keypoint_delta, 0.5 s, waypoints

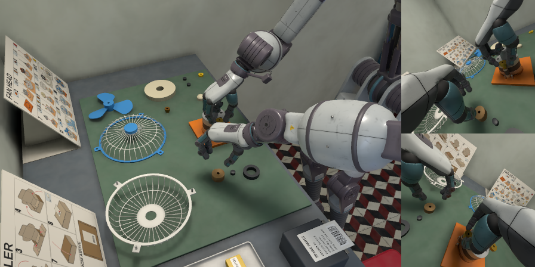R 47 738 866, 0 100 0, -96 0 -28, 11, tips 21 35 153, 23 78 154, 9 54 92. L 37 741 700, -19 98 9, 89 21 -41, 44, tips 21 -26 153, 34 -90 154, 9 -90 154. Base. Camera 844, -1 68 73, 100 2 0

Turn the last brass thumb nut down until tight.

R499500501487500504516500495t500506500i500498501m500500500 L500500501495498502503500498t500500499m500500500 B500500500
